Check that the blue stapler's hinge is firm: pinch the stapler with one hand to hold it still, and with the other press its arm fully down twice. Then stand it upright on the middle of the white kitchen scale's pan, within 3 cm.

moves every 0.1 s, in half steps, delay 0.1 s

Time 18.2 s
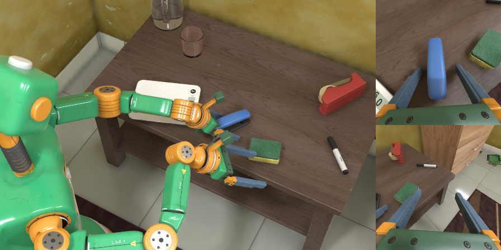C554 R532786429581556515519500402080e471766371 L517817485556577532550500414080e434774476

hold
hold
L500504500500502500460
L500502500500502500460
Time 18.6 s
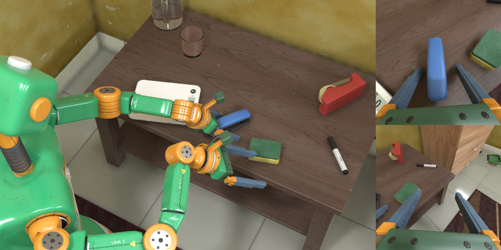C554 R532786429581556515519500402080e471766371 L517817485556576532550500413080e434775476

L500502500500500500460
L500502500500498500460
L498502500500500500460
hold
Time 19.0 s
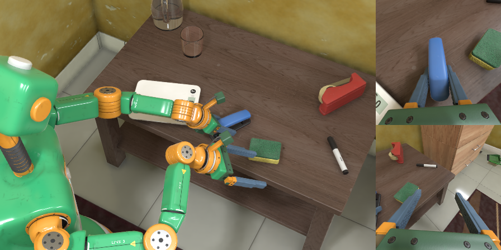C554 R532786429581556515519500402080e471766371 L517817485556577532550500413034e434774476

hold
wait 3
L498500500
L498490500
L498476502
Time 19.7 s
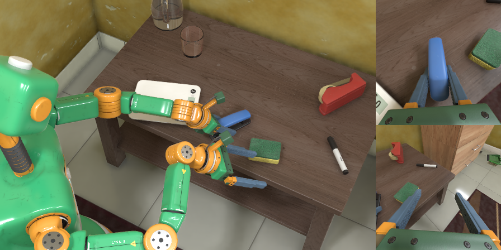C554 R532786429581556515519500402080e471766371 L517817485556577532550500413034e434774476

L496456506
L491444511
L489452513
L491470509
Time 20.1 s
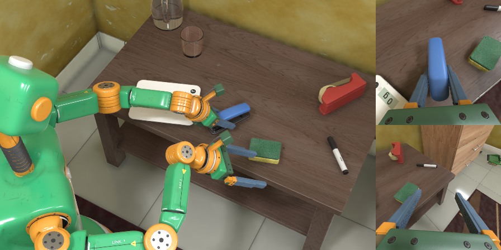C554 R532786429581556515519500402080e471766371 L517809487556577532550500413034e433771478

L496486506
hold
hold
L498498498
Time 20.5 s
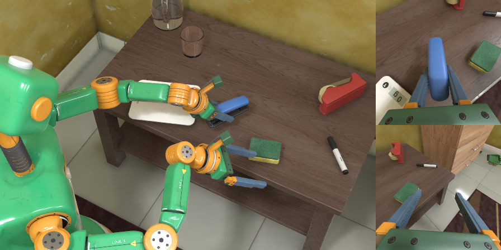C554 R532786429581556515519500402080e471766371 L515805488556577532550500413034e433769480

L496498500
L486498505
L471500510
L448498522
